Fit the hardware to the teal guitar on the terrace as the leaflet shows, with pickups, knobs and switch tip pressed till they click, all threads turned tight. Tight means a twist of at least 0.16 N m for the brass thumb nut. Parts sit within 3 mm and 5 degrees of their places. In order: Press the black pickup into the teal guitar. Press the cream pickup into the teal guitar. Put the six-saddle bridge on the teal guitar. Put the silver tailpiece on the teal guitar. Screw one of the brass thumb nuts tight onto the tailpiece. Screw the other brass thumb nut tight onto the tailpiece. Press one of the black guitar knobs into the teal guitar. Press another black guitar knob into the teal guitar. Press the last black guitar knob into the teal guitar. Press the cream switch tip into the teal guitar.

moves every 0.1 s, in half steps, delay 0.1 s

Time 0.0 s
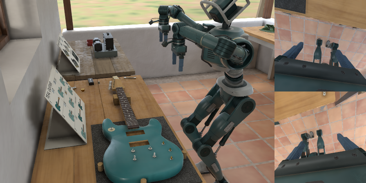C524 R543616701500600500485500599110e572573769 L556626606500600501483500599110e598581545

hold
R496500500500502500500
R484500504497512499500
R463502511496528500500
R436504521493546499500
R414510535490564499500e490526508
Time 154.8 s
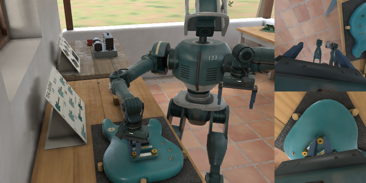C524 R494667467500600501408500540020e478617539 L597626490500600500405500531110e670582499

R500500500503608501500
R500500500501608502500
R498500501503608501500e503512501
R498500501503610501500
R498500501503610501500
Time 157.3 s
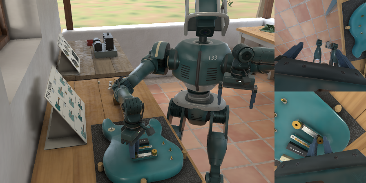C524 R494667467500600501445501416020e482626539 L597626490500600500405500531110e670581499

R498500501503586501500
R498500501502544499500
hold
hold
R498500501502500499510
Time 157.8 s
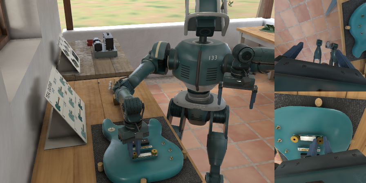C524 R494667467500600500412500453020e482628539 L597626490500600500405500531110e670581499

hold
hold
R502500499500498500500
R502500499500492500500
R502500499500456500500
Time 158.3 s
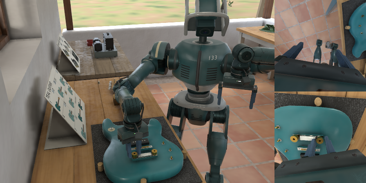C524 R494667467500600501412501452030e482628539 L597626490500600500405500531110e670581499

R502500499497416499500
R500500500497394499500
R498500501497392499500e497498499
R500500500499392498500
R500500500500392500500
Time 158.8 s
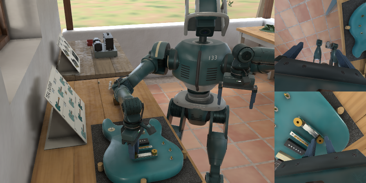C524 R494667467501600501472501404030e482626539 L597626490500600500405500531110e670582499

R500500500498390501500
R500500500497390499500
R500500500497392499500
R500500500497392499500
R500500500497392499500
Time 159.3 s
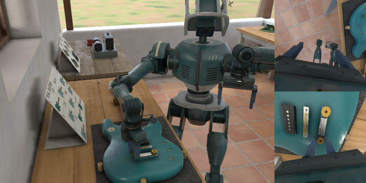C524 R494667467500600501564501423030e481624539 L597626490500600500405500531110e670582499

R500500500499390498500
R500500500500390500500
R502500499497392499500
R502498499497392499500
R498498501497392499500
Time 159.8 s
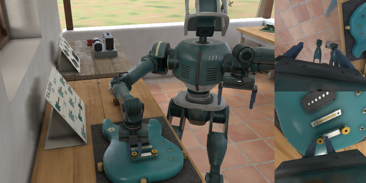C524 R494667467501600501599499511030e480621539 L597626490500600500405500531110e670582499

R500500500497392499500
R500502500499392498500
R500500500500390500500
R500500500497390499500
R500500500497390499500
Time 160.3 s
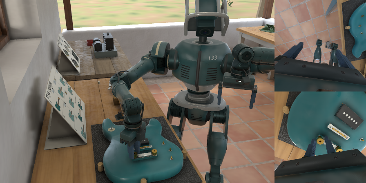C524 R494667467500600501546499589030e479619539 L597626490500600500405500531110e670582499

R500500500497392499500
R502500499497392499500
R500500500500392500500
R500500500500390500500
R500500500497390499500
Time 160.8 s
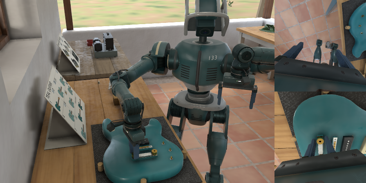C524 R494667467500600501452499588030e479618539 L597626490500600500405500531110e670582499

R500500500497392499500
R500498500498400501500
R500500500500434500500
hold
hold
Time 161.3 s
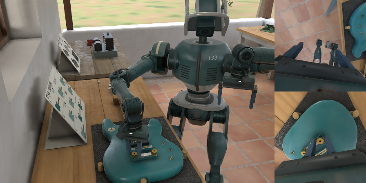C524 R494667467500600501404500528030e478616539 L597626490500600500405500531110e670582499

R500500500500500500470
hold
hold
R500500500
R500500500500508500500
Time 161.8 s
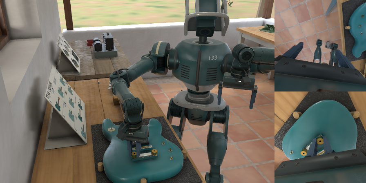C524 R494667467500600501404500528020e478616539 L597626490500600500405500531110e670582499

R500500500500544500500
R500500500502584499500
R500500500503604501500e503510501
R500500500503608501500
R500500500503608501500
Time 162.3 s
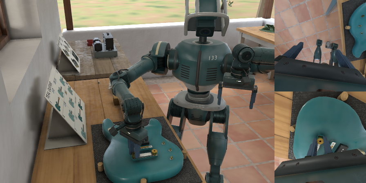C524 R494667467501600501436500577020e479617539 L597626490500600500405500531110e670582499

R500500500503610501500
R498500501503610501500
R498500501503608501500
R498500501503608501500
R498500501503610501500
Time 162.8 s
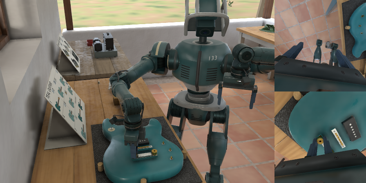C524 R494667467501600500528500596020e479619540 L597626490500600500405500531110e670582499

R498500501504610500500
R498500501504608500500e507510496
R498500501504608500500
R498500501503610501500
R498500501503610501500
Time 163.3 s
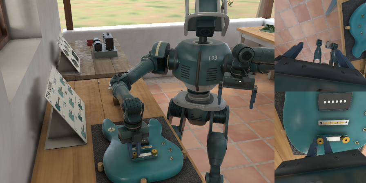C524 R494667467500600500595499530020e479621539 L597626490500600500405500531110e670582499

R498500501503608501500
R498500501504608500500
R498500501503610501500
R498500501503610501500
R498500501503608501500
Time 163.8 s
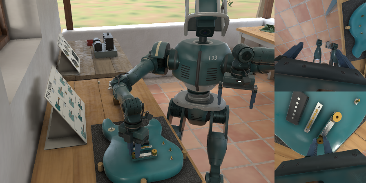C524 R494667467500600501578500437020e480622539 L597626490500600500405500531110e670582499

R498500501503608501500e508514498
R498500501503610501500
R498500501503610501500
R498500501503608501500
R498500501503608501500
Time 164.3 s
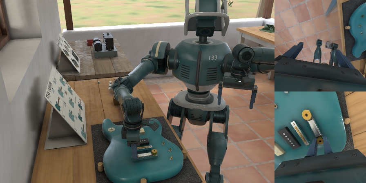C524 R494667467501600500491500400020e481625539 L597626490500600500405500531110e670581499

R498500501504608500500
R498500501504610500500
R498500501504602500500
R498500501503566501500
hold
